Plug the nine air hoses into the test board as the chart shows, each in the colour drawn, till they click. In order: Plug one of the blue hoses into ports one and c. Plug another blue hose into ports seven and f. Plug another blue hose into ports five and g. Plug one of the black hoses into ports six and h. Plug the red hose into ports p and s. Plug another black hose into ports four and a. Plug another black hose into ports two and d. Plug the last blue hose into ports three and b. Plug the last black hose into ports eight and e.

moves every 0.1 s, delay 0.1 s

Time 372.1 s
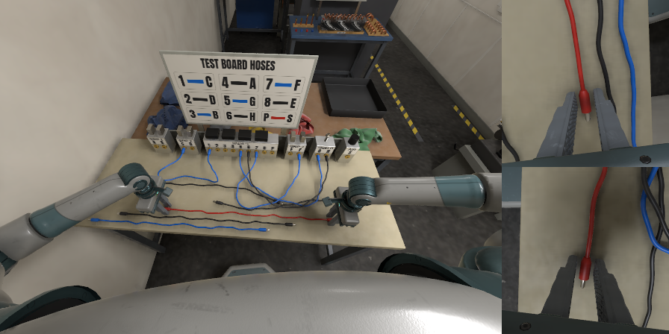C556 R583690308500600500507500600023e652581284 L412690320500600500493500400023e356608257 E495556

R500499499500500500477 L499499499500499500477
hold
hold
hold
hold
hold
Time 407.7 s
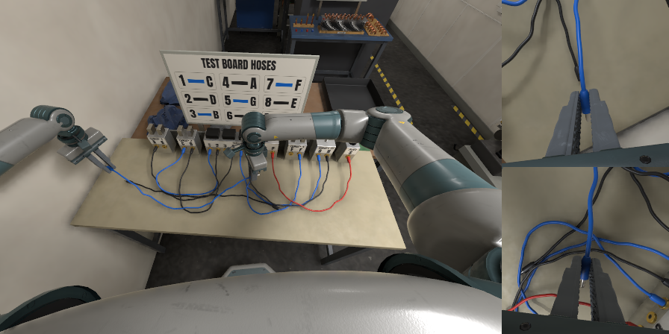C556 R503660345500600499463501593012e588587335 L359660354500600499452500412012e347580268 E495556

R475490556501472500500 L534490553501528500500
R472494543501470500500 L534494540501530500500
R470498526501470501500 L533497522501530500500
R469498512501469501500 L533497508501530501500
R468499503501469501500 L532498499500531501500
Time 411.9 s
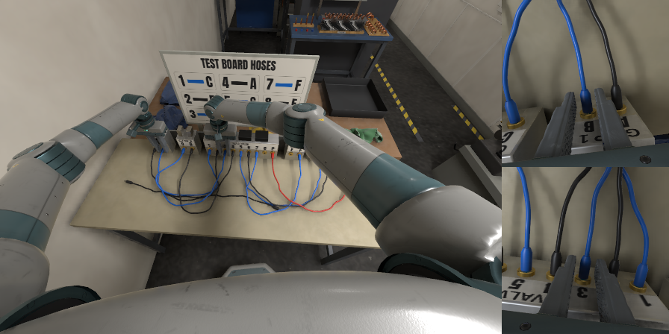C557 R470677385500600500400500507026e536585336 L395677390500600500400500507026e383590307 E495556

R506469482499507501500 L497469485500495500500
R513474477499516501500 L494474482500490500500
R520486473499523500534 L490485482500485500534e484494490
R525495472499529500500 L488495483499481500500
R526499472500532500500 L486498484499479500500
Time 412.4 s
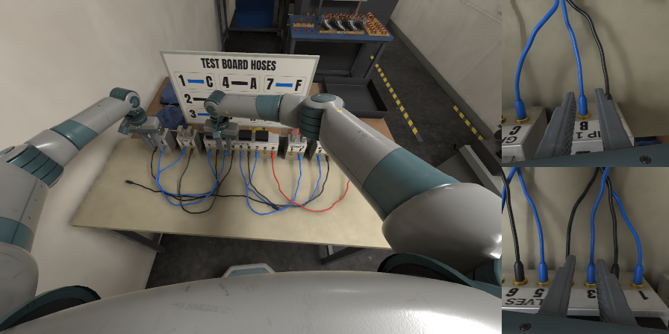C557 R474668378500600500403500522041e548581340 L392668384500600501400500496034e374587301 E495556

R527499472499533500500 L486499484500479500500
R527500471499533500500 L486499483500479500500
R527499471499533500500 L486499482500479500500
R527500471500533500500 L486499482500479500500
R527499472500533500500 L486498483500479500500
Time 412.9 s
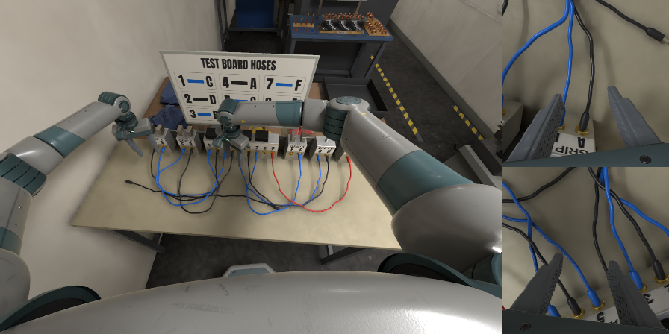C557 R485668366500600500425500566060e565583339 L386668377500600500406500465060e367587294 E495556

R527499472499533500500 L486499483500479500500
R527499472499533500500 L486499483500479500500
R527500472499533500500 L486499483500479500500
R527500471500533500500 L486498483500479500500
R527500471499533500500 L486498483500479500500
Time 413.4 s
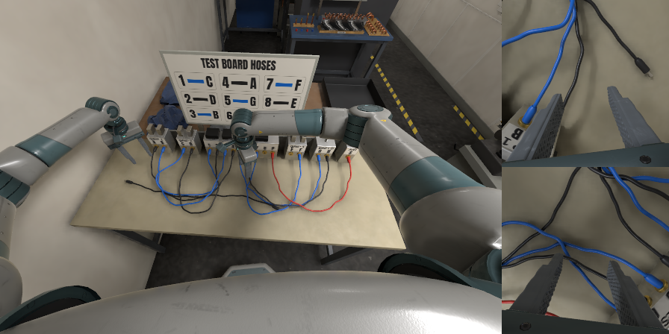C557 R496668354500600500466500594060e579587337 L379668370500600500422500437060e362588287 E495556

R527499472500533500500 L486498483500479500500e490497488
R527499472499532500500 L486499483500479500500
R527499471500532500500 L486499484500479500500
R527499471499533500500 L486499484500479500500
R527500472500533500500 L487499484500479499500
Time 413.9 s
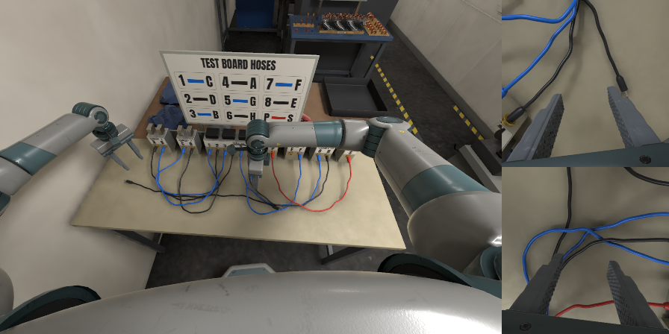C557 R508668342500600500515500599060e592593331 L372668363499600500447500415060e356587280 E495556

R527501472499533500500 L486500483500479500500
R527504472500533500500 L486503483500479500500
R526508472500532500500 L486506483500479500500
R524512474500529500500 L487511484500481500500
R521514478500525500500 L490513487500484500500
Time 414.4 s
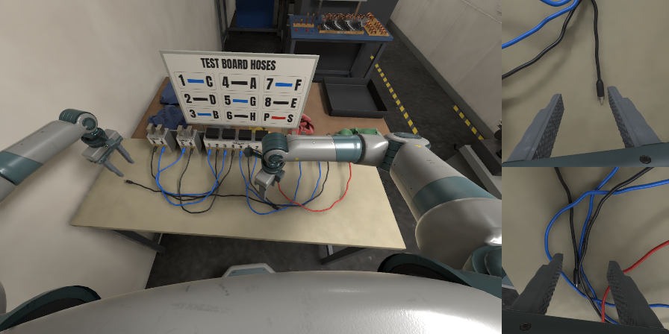C557 R519669330500600500561500579060e604599323 L366669357500600500476500403060e352587274 E495556

R516512483499519500500 L493511490500488500500
R511509489500513500500 L495507494500492500500
R506504494 L497503496
hold
hold
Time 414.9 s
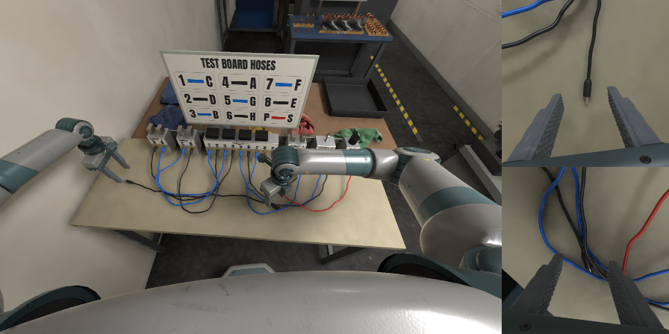C556 R525674324500600500580500559060e610604316 L362674353500600500494500400060e351588270 E495556

hold
L502499499500502500463
L501499498500505500500
L501501498501510500500
L500504497501514500500
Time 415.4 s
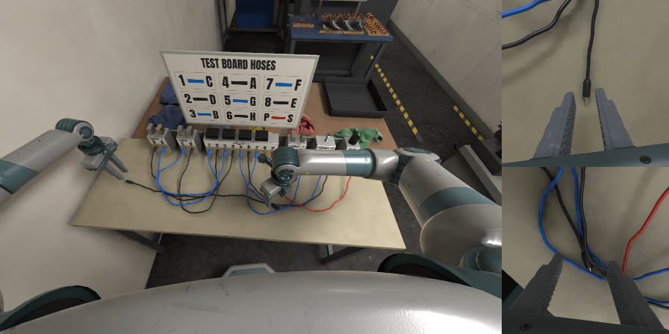C557 R525674323500600500581500559060e610605316 L362674353500600499490499400023e351588270 E495556

L500513497500515500500
L500522498500514500500
L500531499
L500533499500504501500e510513507
L501528499
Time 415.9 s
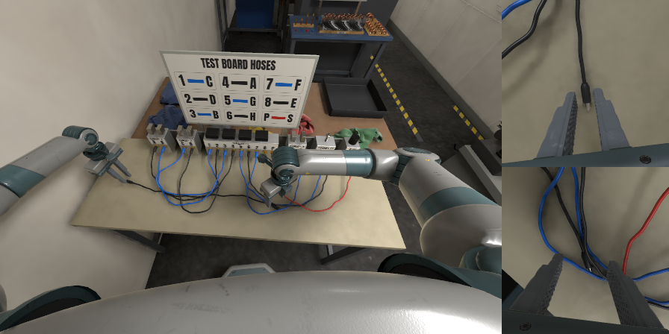C557 R525674324500600501581500559060e610605316 L361683352501600500472500404023e352591270 E495556

L501519499
L501509499
hold
hold
L501499499
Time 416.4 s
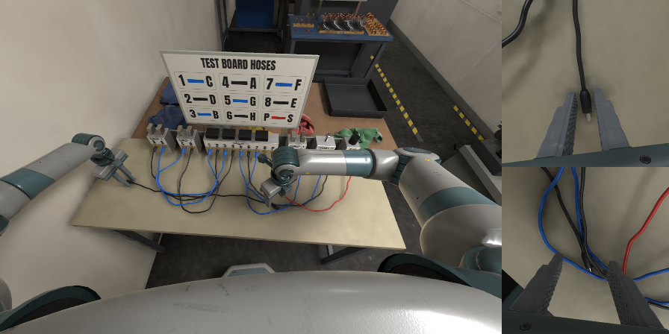C557 R525674323500600501581500559060e610605316 L361690352500600500472500404023e355594272 E495556

L501499499500500500477
hold
hold
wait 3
L500495499
R500500499500499500500 L499492497
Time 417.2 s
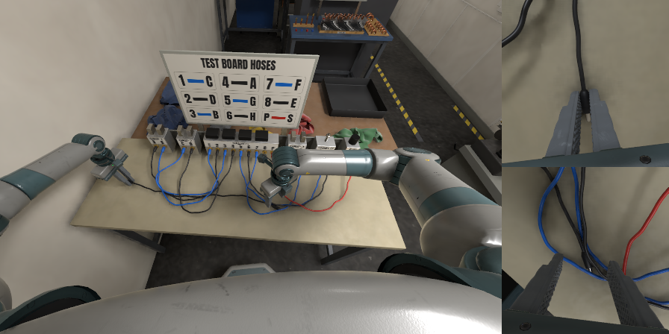C557 R525674324500600500581500559060e610605316 L361690352500600500472500404012e355594272 E495556

R497500500500496500500 L494487492
R494499501500492500500 L487485484
R489499502500487500500 L477487473501499500500
R486499502500483500500 L471491462501498500500
R484499502500480500500 L468495453500497500500
